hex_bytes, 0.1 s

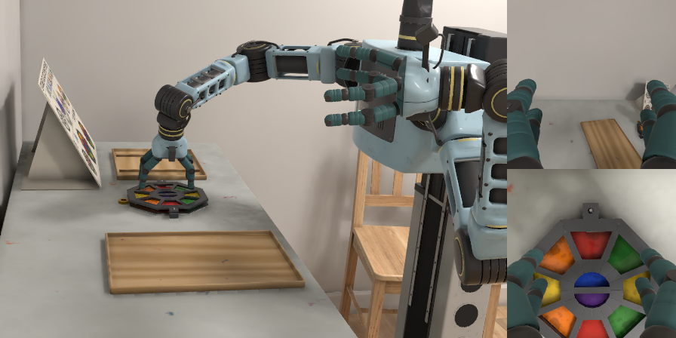R -176 536 1679, -8 94 33, 97 0 25, 101, tips 19 -59 131, 19 59 131, -19 60 131, -19 -60 131. L 132 158 983, -97 7 22, 19 -34 92, 112, tips 19 66 131, 19 -66 131, -19 -66 131, -19 66 131. Base. Camera 585, 2 28 96, 100 -7 0

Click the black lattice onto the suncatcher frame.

87D80184F80080080016E800800800800800800800800800800800800800805800800800800000800800800800800800800800800800800800800800800
